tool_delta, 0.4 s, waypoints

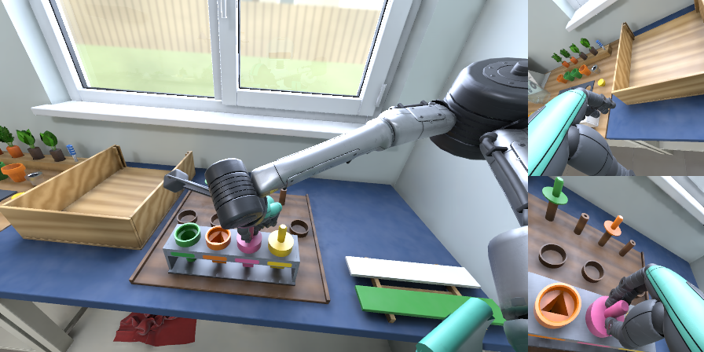R -11 327 295, -2 100 5, 33 -4 94, 9, tips 14 35 123, 24 60 125, 6 59 125, -10 43 56, -22 42 50. L -474 193 173, 0 100 0, 43 0 -90, 96, tips 15 12 123, 21 -106 124, 4 -106 125, -13 -107 122, -28 -104 102. Base. Head -25 24. Camera 452, 3 52 85, 100 -6 0

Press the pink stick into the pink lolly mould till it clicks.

R500501486500500500515t500491500i500509500m500510500r500499502l501498502 L500500500 B500500500 E501500
